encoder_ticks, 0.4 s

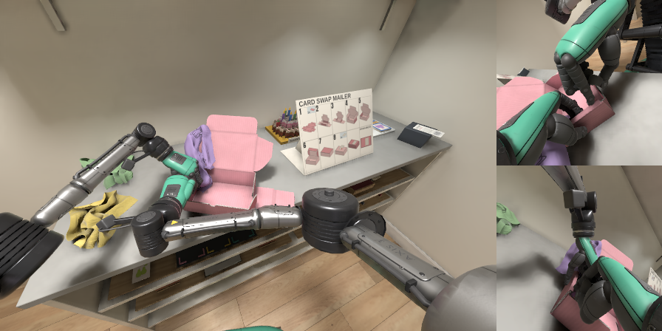R joints 70 -2 -92 91 -5 -95 93, 498 154 80, 50 -2 -86, 86 -5 50, 0, tips 21 44 80, 17 51 125, 6 44 74, -10 40 67, -22 39 60. L joints 66 29 -49 61 94 -91 -85, 554 145 44, 0 -5 -100, 29 96 -5, 7, tips 14 -34 125, 24 -57 125, 6 -56 125, -10 -43 56, -22 -42 51. Torso joints 230. Base. Head -6 33. Camera 144 -10 489, 75 -8 -66, -10 -99 1
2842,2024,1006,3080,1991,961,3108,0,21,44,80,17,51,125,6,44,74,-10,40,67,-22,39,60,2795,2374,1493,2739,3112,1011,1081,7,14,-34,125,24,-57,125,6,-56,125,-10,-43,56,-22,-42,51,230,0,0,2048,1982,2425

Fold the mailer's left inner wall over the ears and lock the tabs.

2835,2020,1003,3045,2002,986,3107,0,21,44,81,16,54,126,6,44,74,-10,40,66,-22,39,59,2796,2360,1488,2704,3109,1011,1062,0,16,-51,121,23,-53,124,6,-52,124,-10,-42,56,-21,-42,51,228,0,0,2048,1983,2425
